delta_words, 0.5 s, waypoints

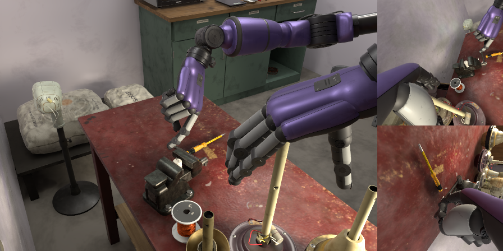R -103 649 1019, -80 59 -3, 32 39 -86, 0, tips 57 137 165, 52 189 213, 9 71 112, -17 66 103, -38 66 95. L 202 436 499, 0 100 -1, 97 0 -24, 168, tips 26 19 216, 37 -183 218, 7 -183 219, -22 -184 213, -49 -181 180. Camera 746, 0 55 83, 100 -1 0

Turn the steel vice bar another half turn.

R right 69 up 2 near 61 tipaway 1 cw 1 tipleft 1t500500500i498503499m500500500r500500500l500500500 L right 0 tipaway 0
